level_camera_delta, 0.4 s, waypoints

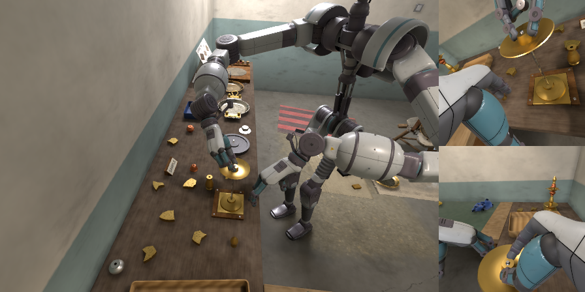R 71 610 670, 54 82 -19, -21 -9 -97, 9, tips 25 35 153, 26 74 155, 9 56 78. L 213 697 615, 0 100 0, 90 0 43, 119, tips 22 14 152, 30 -130 154, 6 -130 154. Base. Camera 839, 2 61 79, 100 -4 0

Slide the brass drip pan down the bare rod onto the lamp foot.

R499604500500500500491t504528491i503473489m500500501 L500499499500500500500 B500500500
